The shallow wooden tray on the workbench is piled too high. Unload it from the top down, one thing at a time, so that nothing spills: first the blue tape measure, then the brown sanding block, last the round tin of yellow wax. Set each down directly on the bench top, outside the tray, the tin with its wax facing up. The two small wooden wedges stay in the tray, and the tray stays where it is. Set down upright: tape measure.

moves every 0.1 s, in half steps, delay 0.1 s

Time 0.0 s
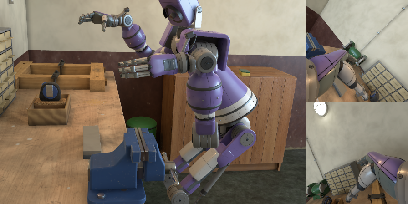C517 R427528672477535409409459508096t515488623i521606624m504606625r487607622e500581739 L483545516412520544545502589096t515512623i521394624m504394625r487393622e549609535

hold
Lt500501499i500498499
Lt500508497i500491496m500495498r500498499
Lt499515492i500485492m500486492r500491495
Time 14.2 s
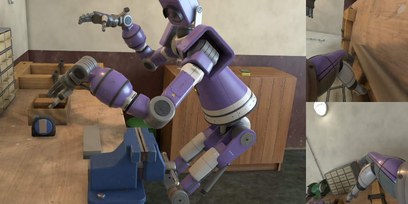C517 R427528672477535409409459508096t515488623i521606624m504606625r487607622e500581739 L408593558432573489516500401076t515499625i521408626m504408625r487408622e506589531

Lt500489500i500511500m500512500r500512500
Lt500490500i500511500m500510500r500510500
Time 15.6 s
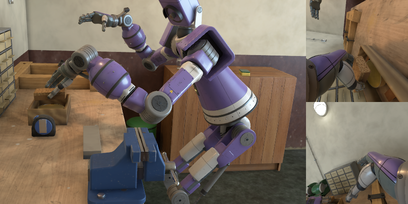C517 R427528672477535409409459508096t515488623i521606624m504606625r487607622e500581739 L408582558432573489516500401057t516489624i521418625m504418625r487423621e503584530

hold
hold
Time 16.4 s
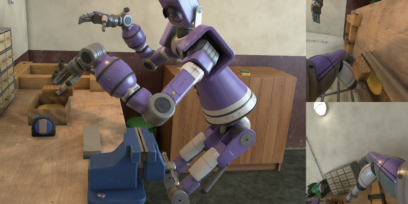C517 R427528672477535409409459508096t515488623i521606624m504606625r487607622e500581739 L418581564432572488516500401056t516489624i521418625m504418625r487423621e509588528

L579498556
L583502558501500498500
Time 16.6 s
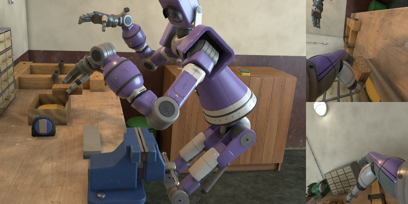C517 R427528672477535409409459508096t515488623i521606624m504606625r487607622e500581739 L424581569432572489516500401056t516489624i521418625m504418625r487423621e511589528

L577516552
L563536543
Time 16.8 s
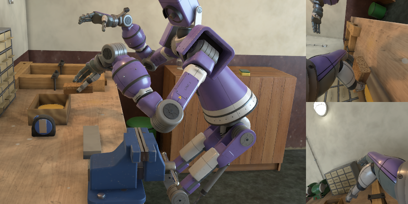C517 R427528672477535409409459508096t515488623i521606624m504606625r487607622e500581739 L433581575432572488516500401056t516489624i521418625m504418625r487423621e514591527

L540560528
L517576511
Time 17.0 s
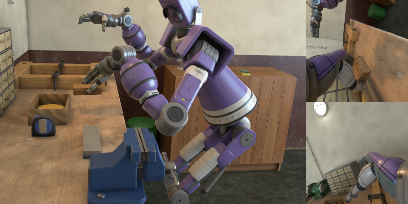C517 R427528672477535409409459508096t515488623i521606624m504606625r487607622e500581739 L441586580432573489517500401056t516489624i521418625m504418625r487423621e522596527

L505568503t499477497r501502500
L502552501e533524511
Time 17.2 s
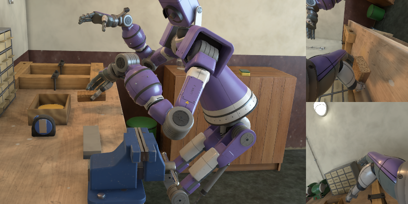C517 R427528672477535409409459508096t515488623i521606624m504606625r487607622e500581739 L442592581432573489517500401056t516489624i521418625m504418625r487423621e524598527

L500534500
L500524500
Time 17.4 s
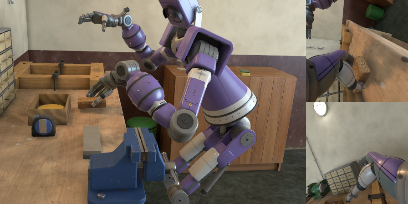C517 R427528672477535409409459508096t515488623i521606624m504606625r487607622e500581739 L442598581432573489516500401057t515489624i521418625m504418625r487422621e528600528

L500512500
L500504500
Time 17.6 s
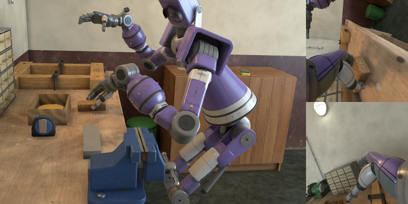C517 R427528672477535409409459508096t515488623i521606624m504606625r487607622e500581739 L442601581432573489516500401057t515489624i521418625m504418625r487422621e530601529

hold
hold
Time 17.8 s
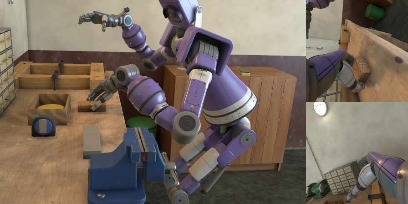C517 R427528672477535409409459508096t515488623i521606624m504606625r487607622e500581739 L442601581432573489516500401057t515490624i521418625m504418625r487422621e530601529

Lt500488499i500506499m500505499r500501500
Lt500499500i500500501m500501500r500500501
Lt500501500i500499500m500499500r500499500
Lt500501500i500498500m500498500r500498500
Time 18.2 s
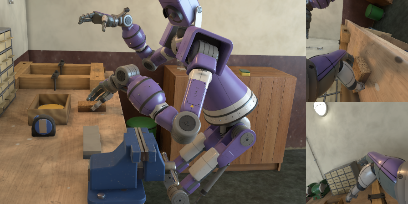C517 R427528672477535409409459508096t515488623i521606624m504606625r487607622e500581739 L442601581432573489516500401058t515490624i522417625m504417625r487422621e530601529

Lt500502500i500498500m500498500r500497500
Lt500502500i500497500m500497500r500496500
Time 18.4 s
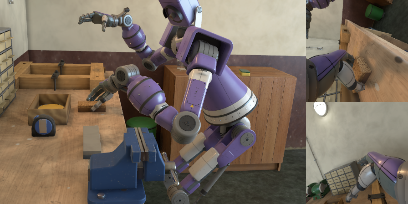C517 R427528672477535409409459508096t515488623i521606624m504606625r487607622e500581739 L442601581432573489516500401060t515492624i522416626m504416626r487422621e530601529

Lt500508500i500493500m500492500r500486500
Lt500509500i500491500m500491500r500484500
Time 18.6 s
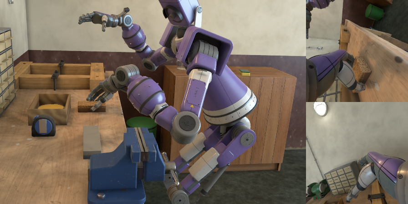C517 R427528672477535409409459508096t515488623i521606624m504606625r487607622e500581739 L442601581432573489516500401063t515493624i522415626m504415626r487420622e530601529

Lt500507500r500488500
hold
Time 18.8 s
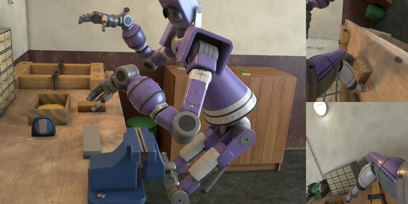C517 R427528672477535409409459508096t515488623i521606624m504606625r487607622e500581739 L442601581432573489516500401077t515499625i522408626m504407626r487407622e530601529

Li499499500
hold
hold
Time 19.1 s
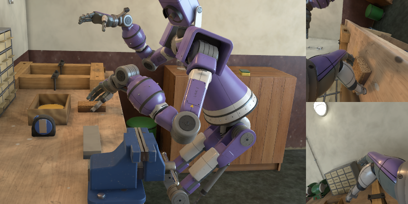C517 R427528672477535409409459508096t515488623i521606624m504606625r487607622e500581739 L442601581432573489516500401080t515501625i521405626m504406626r487405622e530601529

hold
L500486500501500498500t500506500i500494500m500493500r500494500
L500468500501500494500t500511499i500489499m500488500r500489500
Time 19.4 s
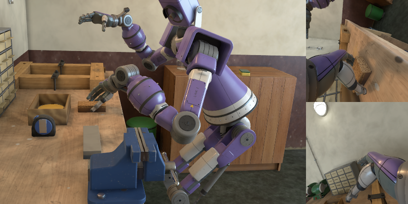C517 R427528672477535409409459508096t515488623i521606624m504606625r487607622e500581739 L442601581433573489516500401081t515501625i521405626m504406626r487405622e530601529

L498442499501500489500t500516495i500484495m500483496r500483497
L493420496502500483500t500512495
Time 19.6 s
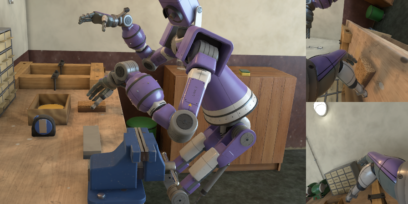C517 R427528672477535409409459508096t515488623i521606624m504606625r487607622e500581739 L442595581435576489516500401096t515512623i521395624m504395625r487394621e524598528

L479406489503500477500t500506497m500493497
L460408477505500473500
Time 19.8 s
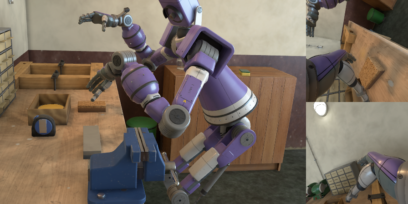C517 R427528672477535409409459508096t515488623i521606624m504606625r487607622e500581739 L442588581440579490516500401096t515518620i521389622m504389622r487388619e520595527

L437432457505500473500
L418464445505500473500e426444520
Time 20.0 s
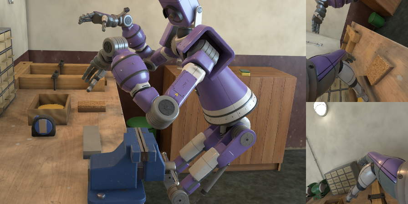C517 R427528672477535409409459508096t515488623i521606624m504606625r487607622e500581739 L437579578448585492516500401096t515517621i521388621m504388622r487387619e509588527

L410488439504500475500t500501499
L407504437503498477500
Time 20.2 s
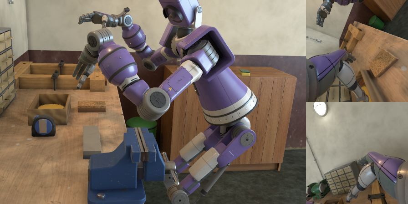C517 R427528672477535409409459508096t515488623i521606624m504606625r487607622e500581739 L428576571457590494516500401096t515517620i521388621m504388622r487387619e502582529

L414522441501498480500
L429532451502500483500
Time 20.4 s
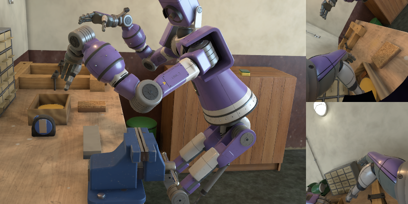C517 R427528672477535409409459508096t515488623i521606624m504606625r487607622e500581739 L419577565465594495516501401096t515518620i521388621m504388622r487387619e495576532

L447532463499500488500
L467524478499498493500
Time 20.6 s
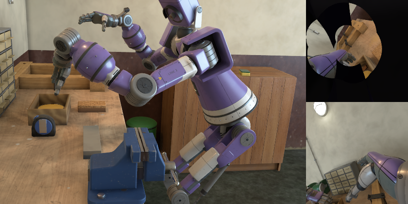C517 R427528672477535409409459508096t515488623i521606624m504606625r487607622e500581739 L412581560471596496515501401096t515518620i521388621m504388622r487387619e490571535

L485514490
hold
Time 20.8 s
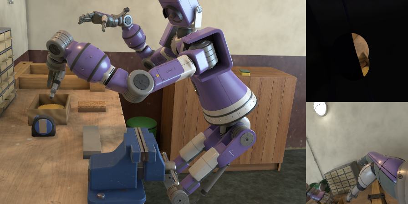C517 R427528672477535409409459508096t515488623i521606624m504606625r487607622e500581739 L409583558473596496516500401096t515518620i521388621m504388622r487387619e487568537

hold
hold
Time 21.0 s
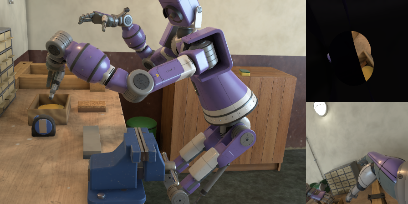C517 R427528672477535409409459508096t515488623i521606624m504606625r487607622e500581739 L409583558473596496516500401096t515518620i521388621m504388622r487387619e487568537

L496510498
L494522499
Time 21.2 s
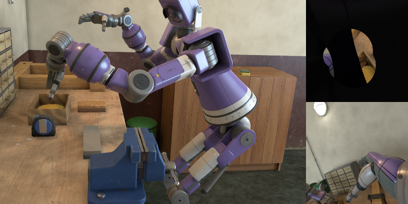C517 R427528672477535409409459508096t515488623i521606624m504606625r487607622e500581739 L409584558473596495516500401096t515518620i521388621m504388622r487387619e487569537

L492540498
L490552497
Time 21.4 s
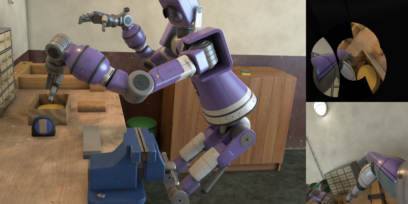C517 R427528672477535409409459508096t515488623i521606624m504606625r487607622e500581739 L408586558473596495516500401096t515518620i521388621m504388622r487387619e487569537

L492552498
L497544501
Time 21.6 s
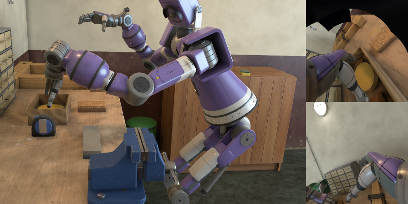C517 R427528672477535409409459508096t515488623i521606624m504606625r487607622e500581739 L407593557473596496516500401096t515518620i521388621m504388622r487387619e488572538

L500532500
L500524500
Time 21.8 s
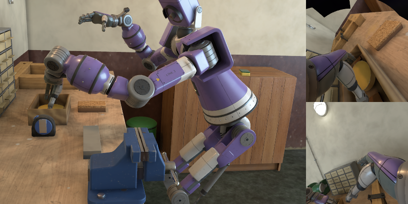C517 R427528672477535409409459508096t515488623i521606624m504606625r487607622e500581739 L407596558473596496516500401096t515518620i521388621m504388622r487387619e488573538

hold
L500504500
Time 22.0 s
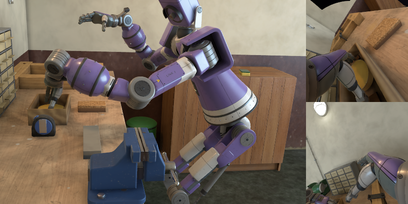C517 R427528672477535409409459508096t515488623i521606624m504606625r487607622e500581739 L407598558473596495516500401096t515518620i521388621m504388622r487387619e489575538

hold
Lt500494503i500506503m500506503r500507503
Lt500489504i500511504m500511503r500513503
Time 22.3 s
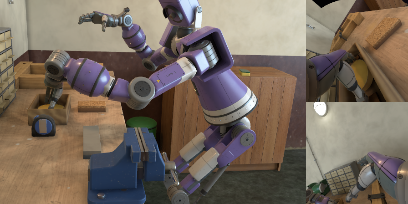C517 R427528672477535409409459508096t515488623i521606624m504606625r487607622e500581739 L407599558473596495516500401096t515518620i521388621m504388622r487387619e489575538

Lt500488504i500512504m500512503r500513502
Lt500491502i500510502m500511501r500510501
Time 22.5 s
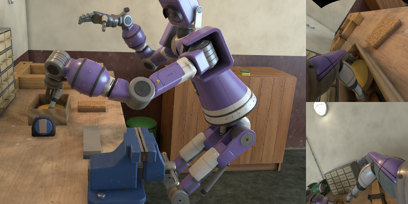C517 R427528672477535409409459508096t515488623i521606624m504606625r487607622e500581739 L407599558473596495516500401096t515509623i521398625m504397625r487399622e489575538

Li500508501m500506500r500505500
Lt500507498i500502501m500505500r500505500
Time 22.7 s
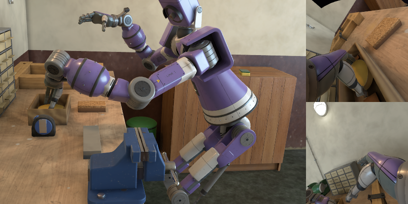C517 R427528672477535409409459508096t515488623i521606624m504606625r487607622e500581739 L407599558473596495516500401091t515507624i521400625m504401625r487402622e489575538

Lt500504499i500503501m500500501r500504500
Lt500495501i500505501m500501500
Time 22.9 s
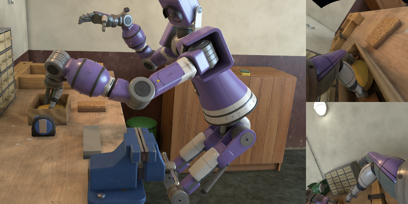C517 R427528672477535409409459508096t515488623i521606624m504606625r487607622e500581739 L407599558473596495516500401094t515511623i521402626m504403626r487406622e489575538

Lt500487502i500510501m500503500
Lt500486502i500509501
L500496500t500484504i500516500m500510500r500503500
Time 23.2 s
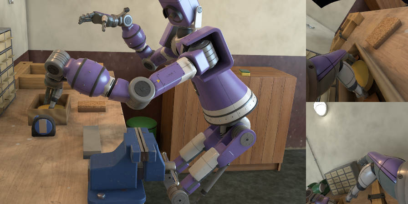C517 R427528672477535409409459508096t515488623i521606624m504606625r487607622e500581739 L407599557473596495516500401089t515508623i521404626m504404625r487406622e489575538

L500486500t500482504i500517500r500508500
L500470500
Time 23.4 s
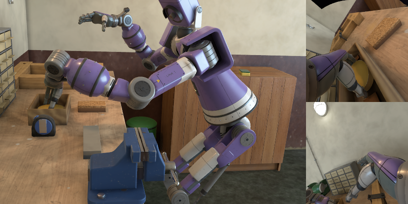C517 R427528672477535409409459508096t515488623i521606624m504606625r487607622e500581739 L407598557473596495516500401089t515509624i521406626m504406625r487408622e489575538

L500450500i499513500m500506499
L500438500
